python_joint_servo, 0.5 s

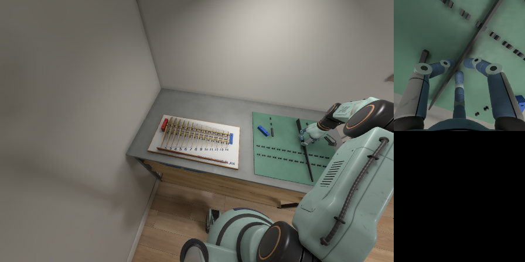R joints 30 59 67 -1 49 -120, 543 -335 38, 0 -5 -100, 0 100 -5, 20, tips 0 -18 147, 16 9 147, -15 9 147. Torso joints 319. Base. Camera 37 224 737, 53 11 -84, 20 -98 0
arm.servo_j([0.528, 1.035, 1.175, -0.009, 0.847, -2.094])
arm.gripper.move(0.020)
arm.move_thumb(0.000, -0.018, 0.147)
arm.move_index(0.016, 0.009, 0.147)
arm.move_middle(-0.015, 0.009, 0.147)
torso.move(0.319)
base.move(0.000, 0.000, 0.000)

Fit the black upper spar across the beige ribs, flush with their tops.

arm.servo_j([0.527, 1.051, 1.170, -0.010, 0.835, -2.093])
arm.gripper.move(0.010)
arm.move_thumb(0.000, -0.012, 0.147)
arm.move_index(0.012, 0.007, 0.147)
arm.move_middle(-0.010, 0.006, 0.147)
